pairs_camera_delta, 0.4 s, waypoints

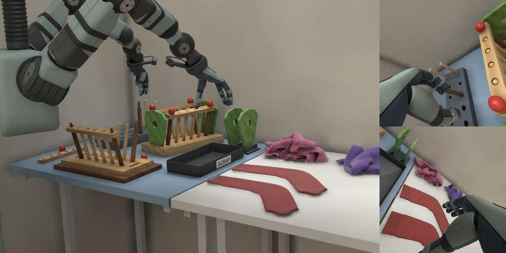R 64 -67 1608, 4 98 21, 87 -14 47, 81, tips 13 -10 103, 18 89 104, 3 90 105, -11 90 102. L -182 -134 2131, 0 99 16, -17 16 -97, 37, tips 13 -14 105, 20 -64 105, 6 -64 105, -8 -34 56. Base. Camera 531, -4 -98 -21

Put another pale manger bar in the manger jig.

R: position x=+0 y=+0 z=+0 rotation rx=+0.1 ry=+0.0 rz=+0.0 | L: position x=+35 y=-14 z=+154 rotation rx=+3.1 ry=+2.9 rz=-1.9 grip=+1 thumb thumb_x=+0 thumb_y=+0 thumb_z=+0 index index_x=+0 index_y=+0 index_z=+0 middle middle_x=+0 middle_y=+0 middle_z=+0 ring ring_x=+0 ring_y=+0 ring_z=+0 | base forward=+0 left=+0 turn_left=+0.0
